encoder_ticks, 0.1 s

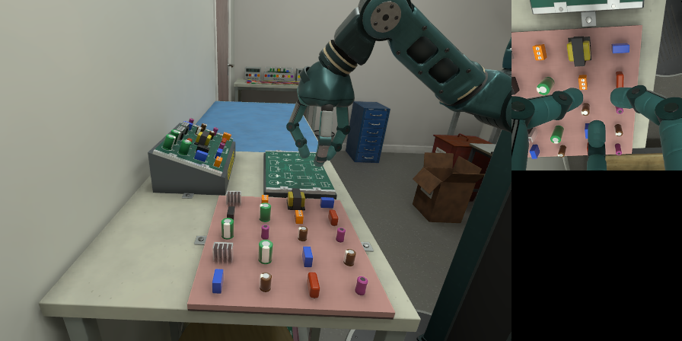R joints 24 3 121 -21 -90 -152, 381 -178 918, 0 0 -100, -52 85 0, 32, tips 0 -24 152, 21 12 153, -21 12 152. Torso joints 735. Base. Camera 696 234 1100, -38 -83 -40, -91 41 3
2323,2082,3428,1809,1029,316,32,0,-24,152,21,12,153,-21,12,152,735,0,0,2048

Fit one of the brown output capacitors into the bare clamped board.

2318,2083,3427,1809,1029,316,30,0,-22,152,19,11,153,-19,11,152,735,0,0,2048
